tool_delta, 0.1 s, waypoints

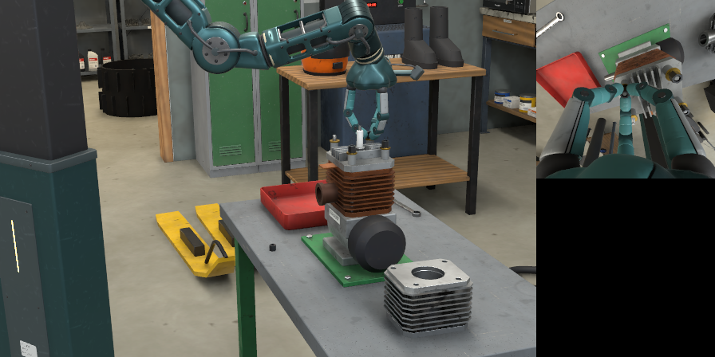R 198 407 1610, 0 100 0, -57 0 -82, 8, tips 0 -13 151, 9 5 152, -11 7 152. Base. Camera 664, -1 30 95, 100 3 0

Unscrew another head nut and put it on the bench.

R499500499500500446492t500502499i496498498m504498498 B500500500
